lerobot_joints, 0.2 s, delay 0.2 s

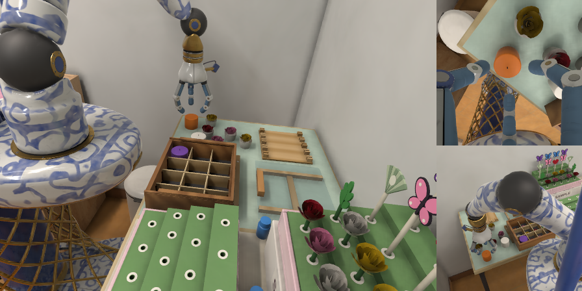R joints -94 39 -54 117 44 47 89, 312 317 879, 0 0 -100, 26 -97 0, 58, tips 0 -37 146, 32 18 147, -32 19 147. Torso joints 524. Base. Camera 441 -452 1247, -3 83 -55, 99 9 8
{"j1.pos": -94.4, "j2.pos": 38.7, "j3.pos": -53.6, "j4.pos": 117.1, "j5.pos": 43.8, "j6.pos": 46.6, "j7.pos": 89.4, "grip.pos": 41, "thumb_x.pos": 0.0, "thumb_y.pos": -36.8, "thumb_z.pos": 146.5, "index_x.pos": 31.9, "index_y.pos": 18.4, "index_z.pos": 146.7, "middle_x.pos": -32.3, "middle_y.pos": 18.8, "middle_z.pos": 147.0, "t1.pos": 524.1, "forward.pos": 0.0, "left.pos": 0.0, "turn_left.pos": 0.0}

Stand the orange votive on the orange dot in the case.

{"j1.pos": -91.9, "j2.pos": 41.3, "j3.pos": -49.9, "j4.pos": 117.5, "j5.pos": 47.1, "j6.pos": 43.5, "j7.pos": 87.2, "grip.pos": 38, "thumb_x.pos": 0.0, "thumb_y.pos": -33.8, "thumb_z.pos": 146.5, "index_x.pos": 28.9, "index_y.pos": 17.4, "index_z.pos": 146.7, "middle_x.pos": -29.3, "middle_y.pos": 16.8, "middle_z.pos": 147.0, "t1.pos": 524.1, "forward.pos": 0.0, "left.pos": -0.1, "turn_left.pos": 0.0}
